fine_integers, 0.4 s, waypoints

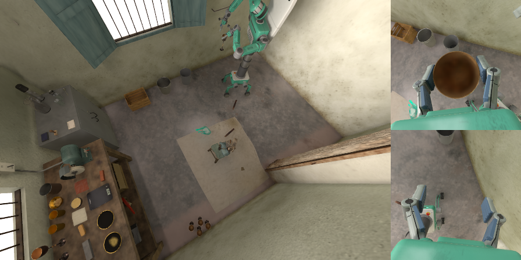R 476 -290 1067, 31 -10 -95, -19 -98 5, 96. L 479 -3 1130, 59 -41 -70, -57 -82 1, 71. Base. Camera 1012 1871 2349, -3 -37 -93, -100 7 1
47576,-29010,106699,30124,-2761,4881,9622,47926,-322,112988,25732,-7975,10851,7137,0,0,0

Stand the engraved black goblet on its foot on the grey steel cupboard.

47448,-29102,106737,30118,-2757,4927,9618,47787,-315,113097,25658,-7936,10855,6164,7399,-613,1160
